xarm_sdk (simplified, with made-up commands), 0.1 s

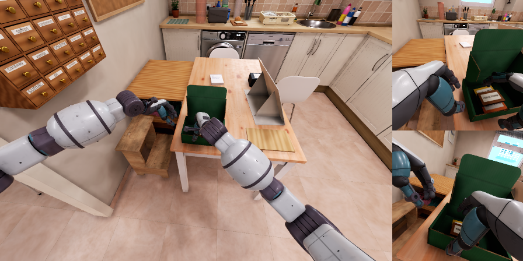R 736 46 843, 24 31 -92, 97 -7 23, 100, tips 21 -2 153, 30 118 155, 6 118 154. L 764 172 882, -2 -53 -85, -100 -4 5, 40, tips 21 -28 153, 29 -88 154, 5 -89 154. Base. Head 4 48. Camera 201 5 1425, 67 5 -74, 7 -100 0
right.set_servo_cartesian([735.9, 46.0, 842.9, 166.1, -18.2, 90.4])
right.set_gripper_position(714)
right.move_thumb(21.2, -2.3, 153.4)
right.move_index(29.7, 118.0, 154.8)
right.move_middle(6.0, 118.0, 154.4)
left.set_servo_cartesian([763.7, 172.3, 882.4, 176.6, -32.0, -86.1])
left.set_gripper_position(288)
left.move_thumb(21.3, -27.7, 153.1)
left.move_index(29.4, -88.2, 154.2)
left.move_middle(5.4, -88.6, 154.3)
base.move(0.0, 0.0, 0.0)
head.move(4.1, 47.9)

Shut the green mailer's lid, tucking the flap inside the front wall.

right.set_servo_cartesian([732.1, 44.8, 887.7, 165.4, -15.3, 90.6])
right.set_gripper_position(715)
right.move_thumb(21.3, -2.4, 153.4)
right.move_index(29.7, 117.8, 154.5)
right.move_middle(6.0, 118.2, 154.4)
left.set_servo_cartesian([758.0, 157.3, 872.1, 176.7, -30.0, -84.6])
left.set_gripper_position(286)
left.move_thumb(20.9, -27.5, 153.2)
left.move_index(28.9, -88.1, 154.1)
left.move_middle(6.1, -88.4, 154.2)
head.move(4.2, 47.9)
